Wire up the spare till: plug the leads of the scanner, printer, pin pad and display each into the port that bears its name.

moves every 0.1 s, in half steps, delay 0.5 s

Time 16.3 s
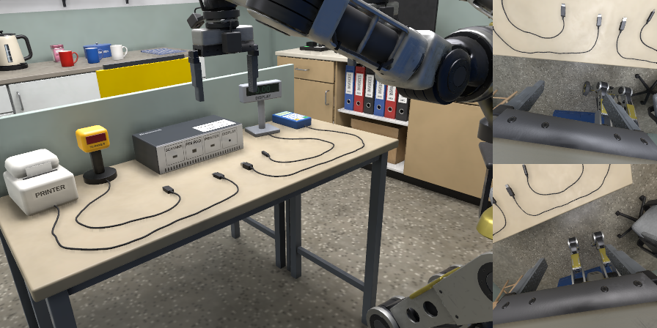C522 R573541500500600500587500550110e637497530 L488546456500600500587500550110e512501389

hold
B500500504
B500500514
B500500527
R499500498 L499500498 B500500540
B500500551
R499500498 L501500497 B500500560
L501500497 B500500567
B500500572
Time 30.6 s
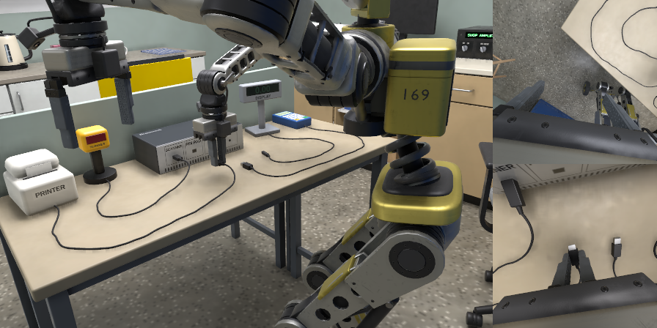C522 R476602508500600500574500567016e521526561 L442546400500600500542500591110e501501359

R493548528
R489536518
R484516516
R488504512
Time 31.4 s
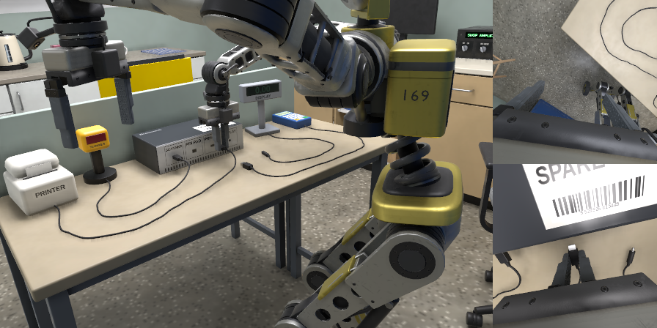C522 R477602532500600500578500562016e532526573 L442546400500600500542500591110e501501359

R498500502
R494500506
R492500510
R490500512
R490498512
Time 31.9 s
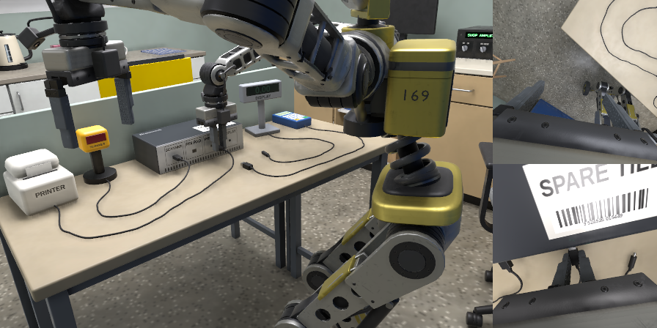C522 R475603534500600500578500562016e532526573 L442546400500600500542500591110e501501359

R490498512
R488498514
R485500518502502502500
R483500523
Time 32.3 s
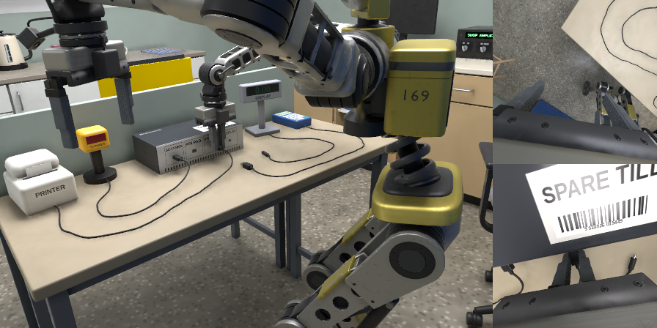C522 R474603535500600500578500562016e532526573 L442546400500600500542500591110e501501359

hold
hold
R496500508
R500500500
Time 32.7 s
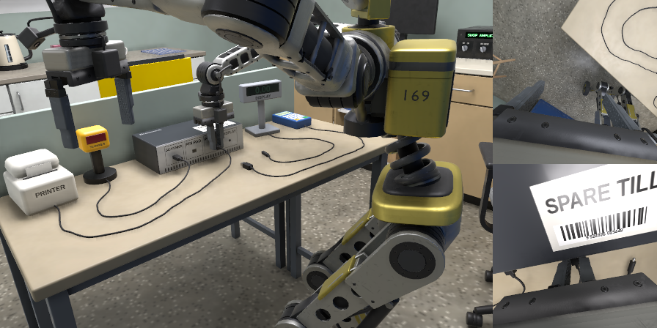C522 R473603537501600499578500562016e532527573 L442546399500600500542500591110e501501359

R502500500
hold
R502498500
hold
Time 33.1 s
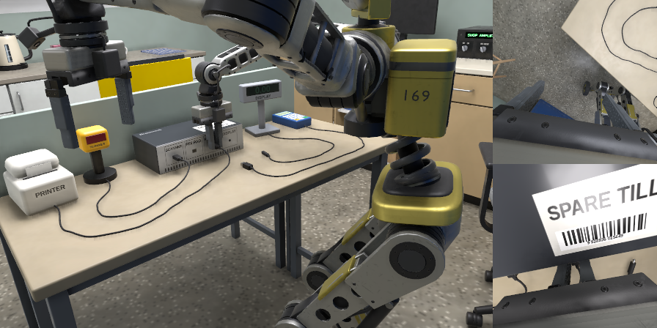C522 R472603538501600499579500562016e531527573 L442546399500600500542500591110e501501359

R502498500500500500520
hold
hold
hold
R500496498
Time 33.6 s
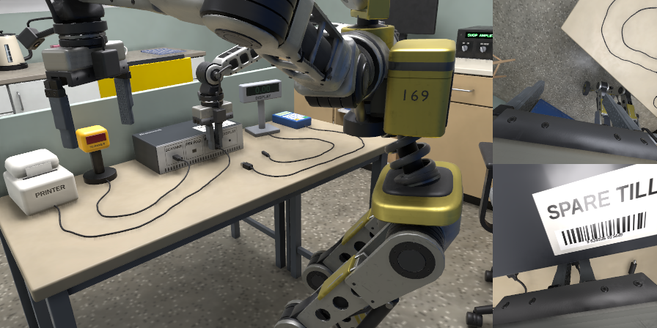C522 R472603538499600500579500562016e532527573 L442546400500600500542500591110e501501359

R504468494
R514440486
R535442467500502498500
R556460448500504498500e514468506
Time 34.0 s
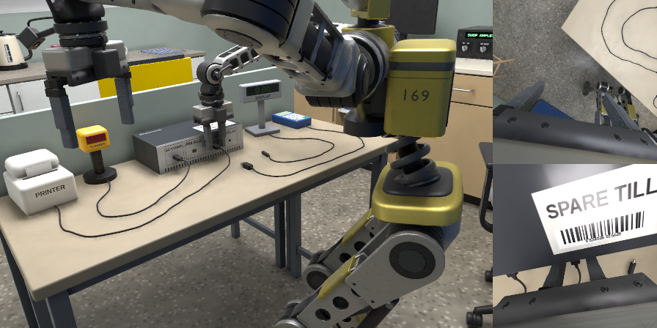C522 R472603538499600500579500562036e532527573 L442546400500600500542500591110e501501359

R570482438500504500500e512472504
R574496434500504500500
R566502442500504498500
R553502454500504500500
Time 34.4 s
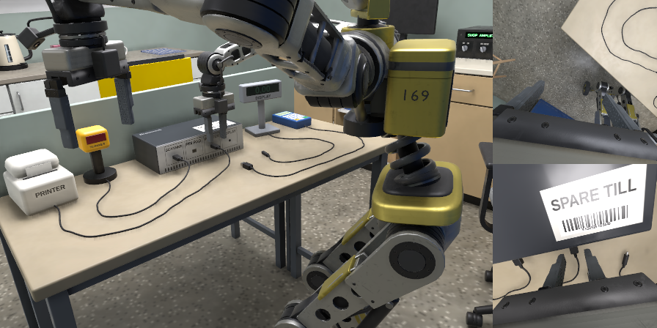C522 R474596536499600500579500562036e533523574 L442546400500600500542500591110e501501359

R529502473
hold
R500500498498500498500
R500500500
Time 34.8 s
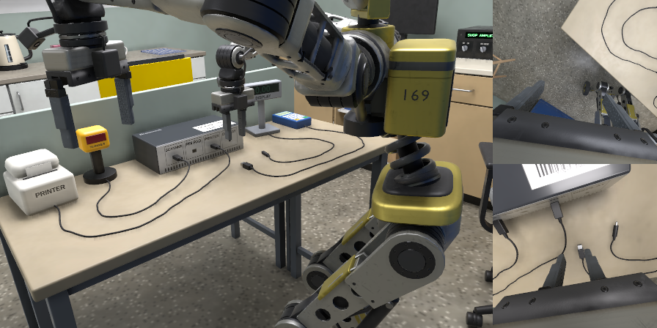C522 R490591522500600501581500559036e536518575 L442546400500600500542500591110e501501359

hold
R500506502
R502536502
R502566502500498500500
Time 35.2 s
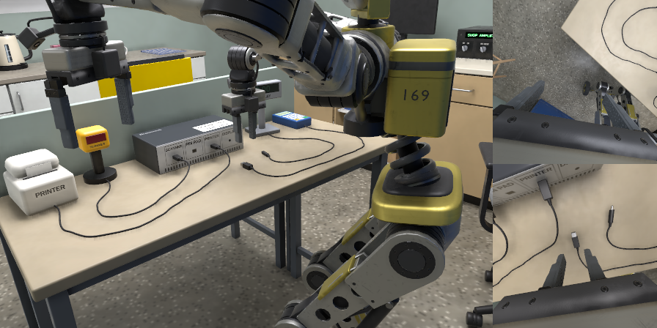C522 R495591517499600501581500558036e535517574 L442546400500600500542500591110e501501359

R502578500500496500500
R502576500e486534494
R500558502
R500538502
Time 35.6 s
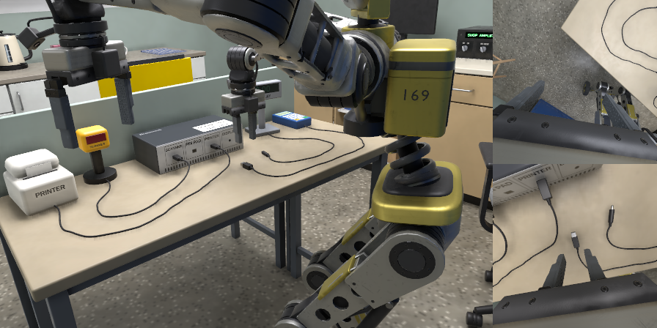C522 R495592517500600500582500558036e535517574 L442546400500600500542500591110e501501359

R500520500
hold
hold
R500498500500500500464
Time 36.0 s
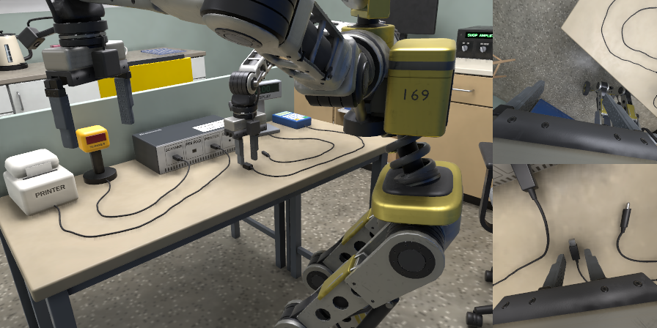C522 R496607517500600500580500559036e532525573 L442546400500600500542500591110e501501359

hold
hold
hold
R498496500
R490470500
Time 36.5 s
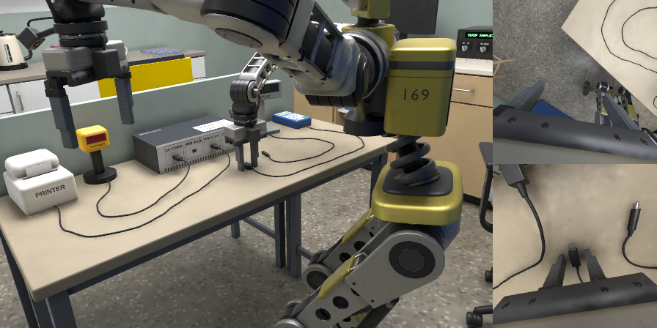C522 R496612517500600500581500559036e531528573 L442546400500600500542500591110e501501359

R480440501
R462426503
R446430504
R426450504500498500500
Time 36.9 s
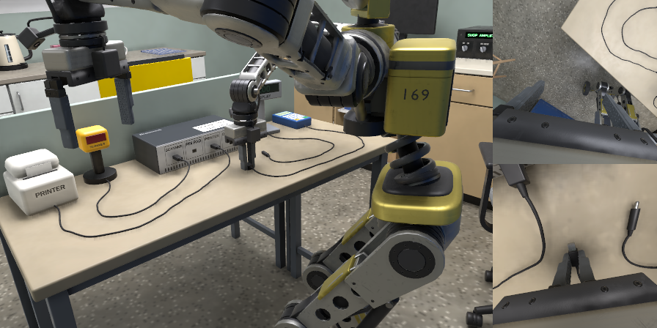C522 R496612517500600500580500559015e531528573 L442546400500600500542500591110e501501359

R412474505500496500500
R410498507500496500500
R418516508500496502500
R444536510
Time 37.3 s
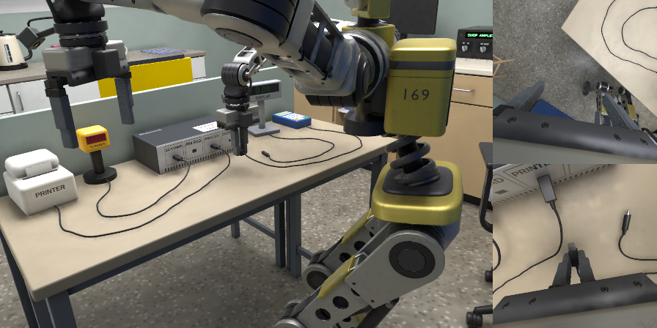C522 R489599518500600500581500559015e532523573 L442546400500600500542500591110e501501359

R470550511
R482540517
R485518520
R490504514
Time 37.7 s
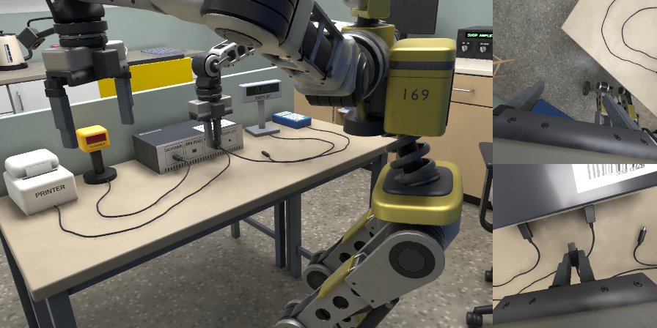C522 R471595519501600500579500561015e525522566 L442546400500600500542500591110e501501359

R496502506
hold
hold
hold
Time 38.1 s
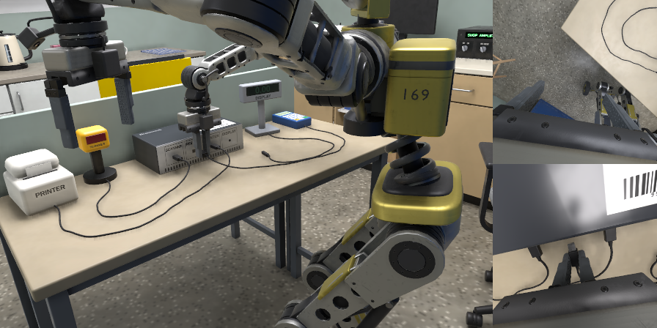C522 R464603522500600500579500562015e521529562 L442546400500600500542500591110e501501359

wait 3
R502498498
hold
R500500500
hold
hold
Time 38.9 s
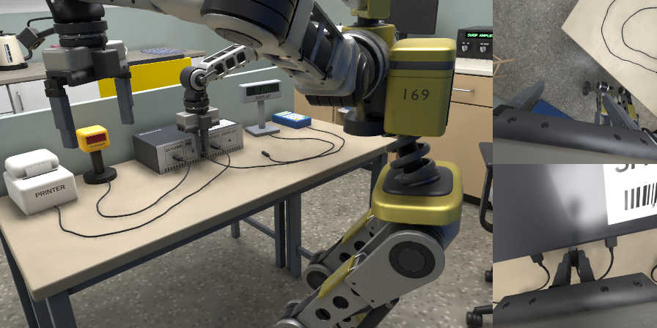C522 R463603524500600500579500562015e521529562 L442546400500600500542500591110e501501359

R496500506
R492500510
R490500512
R490500512
R488500514
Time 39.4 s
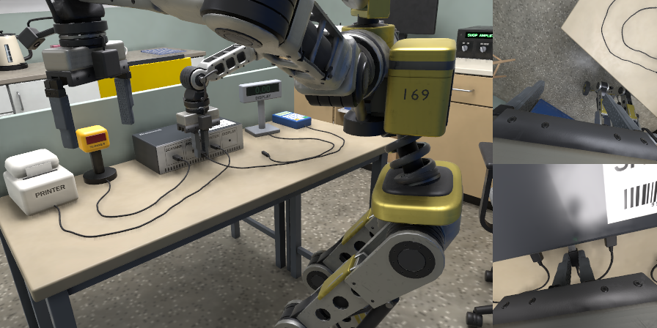C522 R463603523500600500579500562015e521529562 L442546400500600500542500591110e501501359

R486500516
R485500520
R483500523
hold
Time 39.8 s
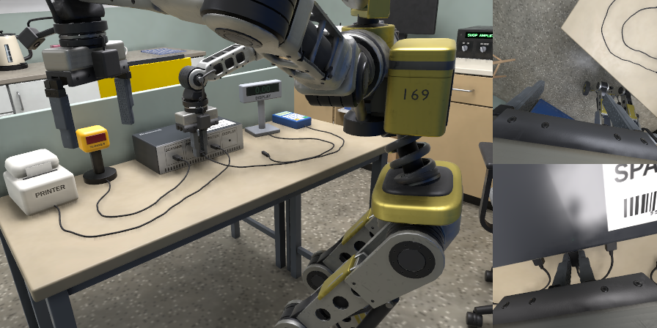C522 R462603525500600500579500562015e521529562 L442546400500600500542500591110e501501359

hold
R496500506e500492500
R502500500e500486500
Re500490500
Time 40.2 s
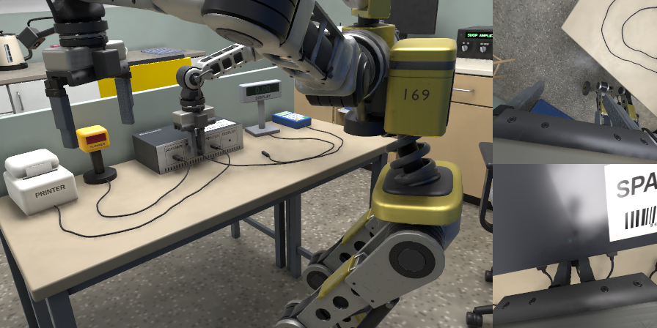C522 R460603527501600499578500562015e521530561 L442546399500600500542500591110e501501359

R502500500
hold
hold
R502500500502500500521
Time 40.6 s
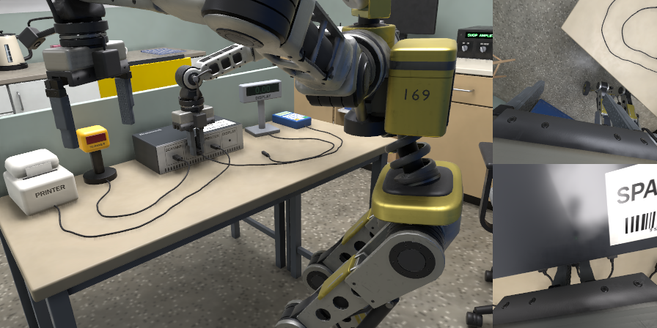C522 R459603528501600499578500562015e521530561 L442546400500600500542500591110e501501359

hold
hold
hold
R502482496
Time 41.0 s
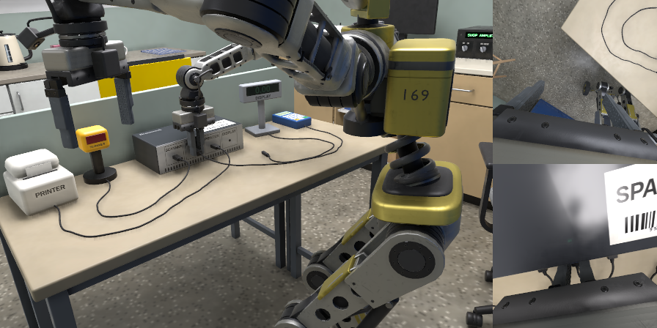C522 R459603528499600500579501562015e521529561 L442546400500600500542500591110e501501359

R508452494
R526438499500502500500
R554448508500508500500
R579468520498512498500
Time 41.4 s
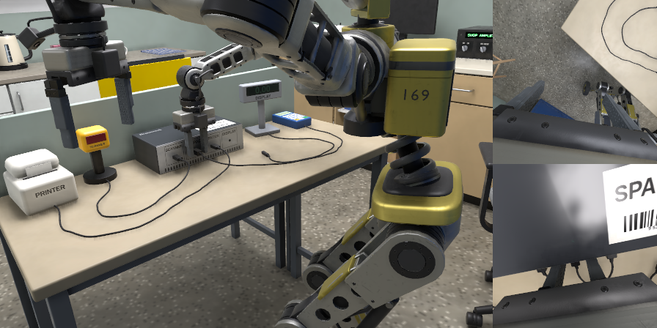C522 R460603528499600500579500562036e521529561 L442546400500600500542500591110e501501359

R591488525498514498500
R597500529500514500500
R597502531500514500500
R599500529500514498500
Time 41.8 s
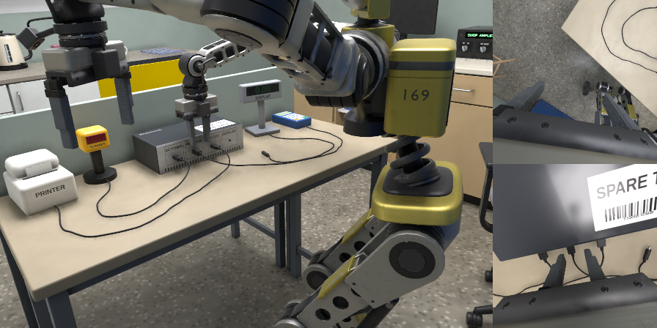C522 R464594527499600501579500561036e523524563 L442546400500600500542500591110e501501359

R599500529500514498500
R589502527500512498500
R573502524500510498500
R551502516500508498500
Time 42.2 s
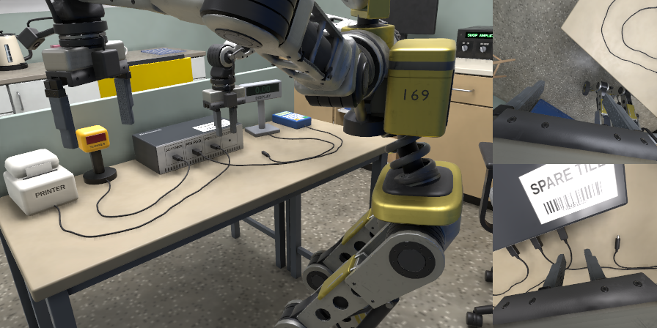C522 R484591533499600500585501552036e537519576 L442546400500600500542500591110e501501359

hold
R504500500
Re498492498
hold
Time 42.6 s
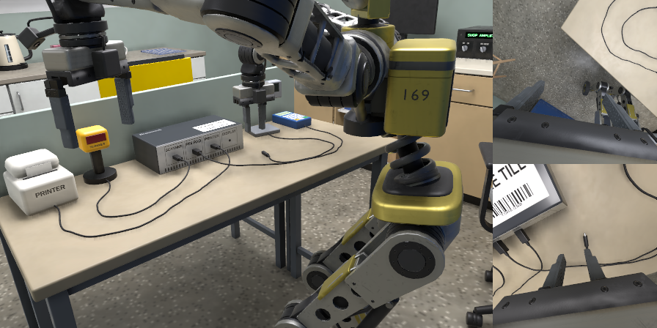C522 R502591539499600500589501545036e554519586 L442546400500600500542500591110e501501359

hold
hold
hold
R500536502
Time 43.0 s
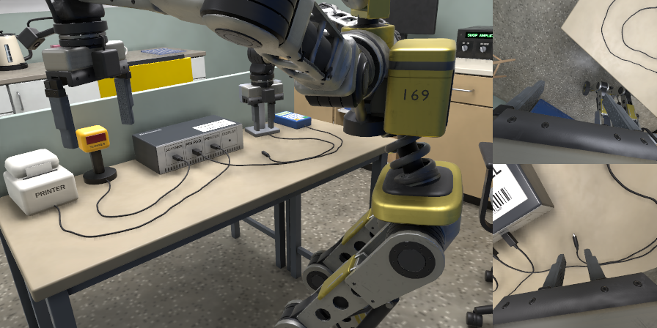C522 R509591540500600500591500542036e560520588 L442546400500600500542500591110e501501359

R502570502
R504582502
R502574500
R500556500
R500538500
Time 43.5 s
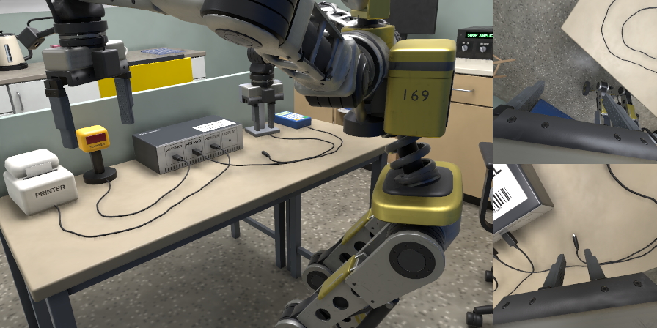C522 R509591540500600500591500542036e560519588 L442546400500600500542500591110e501501359

R500518500
hold
R500500500
hold
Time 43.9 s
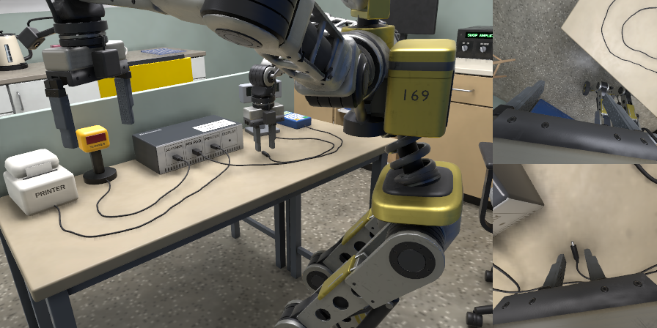C522 R509609541500600500591500542036e557526588 L442546400500600500542500591110e501501359

R500500500500500500464
hold
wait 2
R500494500e498492498
R494468498e502478500
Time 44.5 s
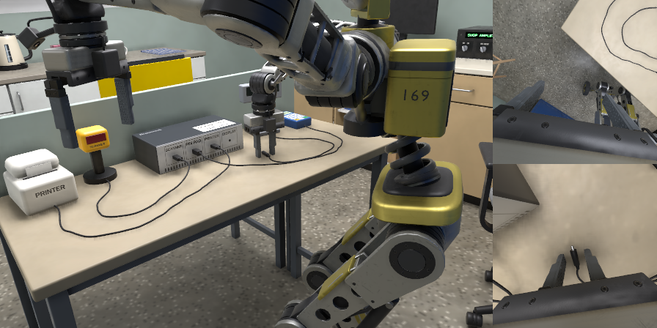C522 R509612541500600500591500542036e556529588 L442546400500600500542500591110e501501359

R486440498e502470498
R476426499500496500500e500468496
R464428497500492500500e488468490
R452450495500482500500e472478485
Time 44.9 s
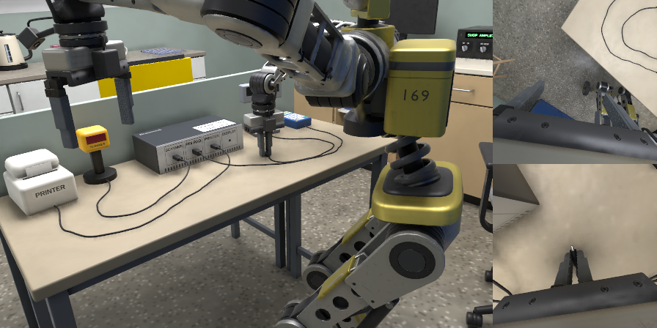C522 R509612541500600500591500542010e556529588 L442546400500600500542500591110e501501359

R444474496500474500500e461486481
R446500500500474500500
R452516501500478500500
R466536505500486500500
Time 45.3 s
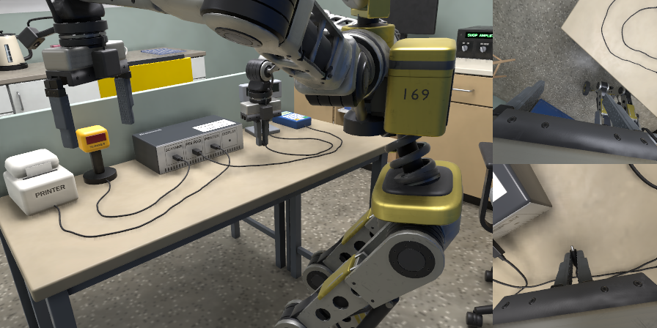C522 R506601541500600500590500543010e556523587 L442546400500600500542500591110e501501359

R478548511
R484536516
R487516518
R490504512
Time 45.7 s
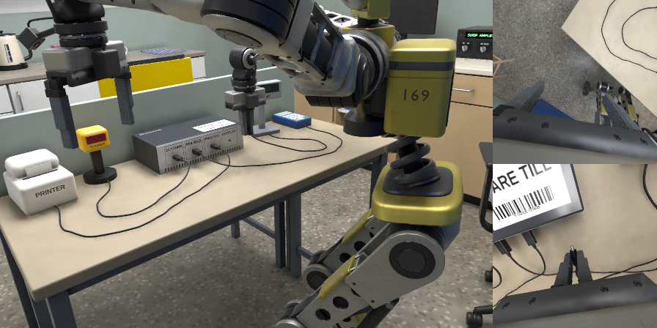C522 R495594540500600500582500557010e549520584 L442546400500600500542500591110e501501359

R496502506
hold
hold
hold
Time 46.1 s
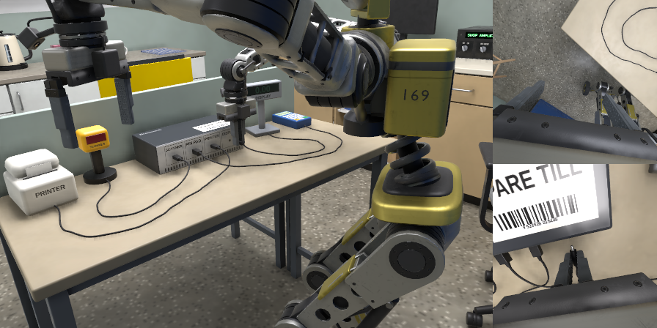C522 R489603542500600500579500562010e544525582 L442546400500600500542500591110e501501359

R496500506
R490500512
R490500514
R490500512
